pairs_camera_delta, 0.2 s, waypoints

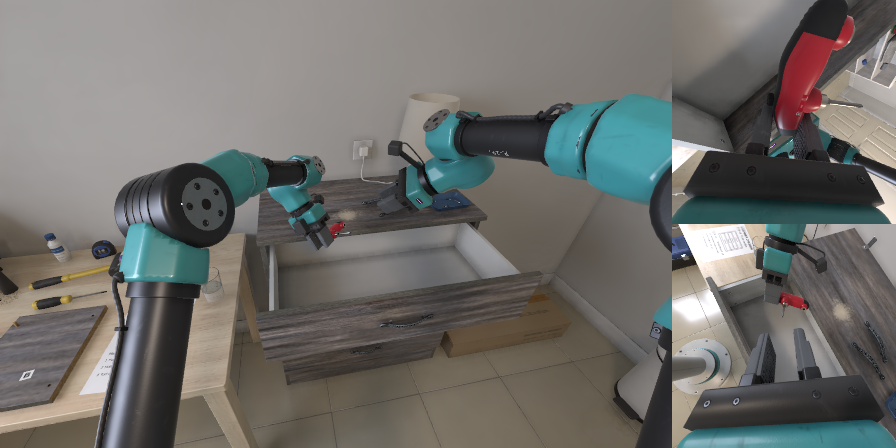R 118 -55 661, -70 34 63, 17 -78 61, 26. L -36 51 786, 50 83 25, 72 -24 -65, 27. Camera 739, 0 -82 -57

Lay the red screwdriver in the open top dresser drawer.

R: position x=+24 y=-13 z=-22 rotation rx=-0.1 ry=-0.1 rz=-0.1 | L: position x=+0 y=+12 z=+21 rotation rx=+5.0 ry=-1.4 rz=+8.2 grip=-27
